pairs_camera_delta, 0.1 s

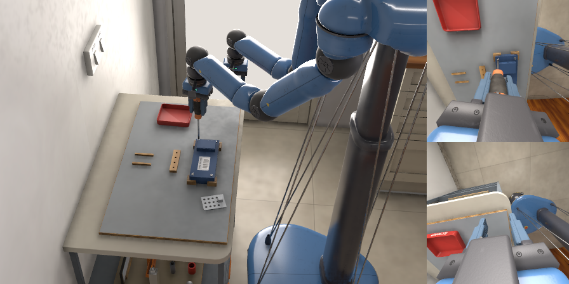R 86 -222 2285, 0 74 67, 99 7 -7, 50. L -55 -115 2025, 0 74 67, 93 24 -26, 33. Base. Camera 1468, 0 -74 -67

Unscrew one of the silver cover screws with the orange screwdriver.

R: position x=+0 y=+0 z=+0 | L: position x=+0 y=+0 z=-1 rotation rx=-0.1 ry=+21.2 rz=+19.1 grip=-33 | base forward=+0 left=+0 turn_left=+0.0
